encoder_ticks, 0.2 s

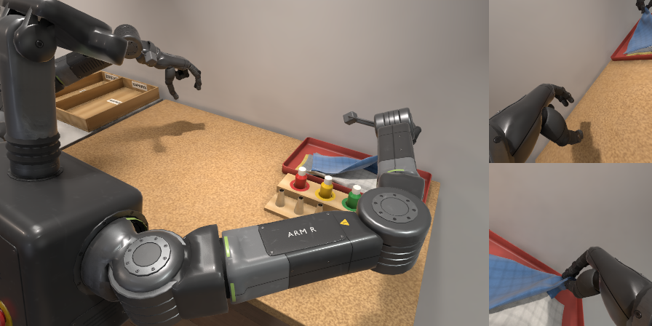R joints 111 49 -94 64 69 -40 27, 771 -391 906, 35 -4 -94, 94 -1 35, 0, tips 13 39 123, 24 49 125, 6 54 125, -10 43 56, -22 42 51. L joints 104 51 -69 92 77 -62 17, 653 219 968, 23 -11 -97, -87 41 -26, 60, tips 15 -9 124, 24 -84 126, 6 -84 125, -10 -40 66, -22 -39 60. Torso joints 141. Base. Camera -102 -462 1380, 71 43 -56, 54 -84 3
3309,2604,979,2780,2835,1595,2354,0,13,39,123,24,49,125,6,54,125,-10,43,56,-22,42,51,3236,2631,1265,3096,2927,1345,2240,60,15,-9,124,24,-84,126,6,-84,125,-10,-40,66,-22,-39,60,141,0,0,2048

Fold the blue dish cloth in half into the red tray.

3316,2623,960,2837,2727,1576,2450,0,17,55,117,20,37,121,6,47,121,-10,42,56,-21,41,51,3236,2631,1265,3096,2927,1346,2240,60,15,-9,124,24,-84,126,6,-84,125,-10,-40,66,-21,-39,59,141,0,0,2048
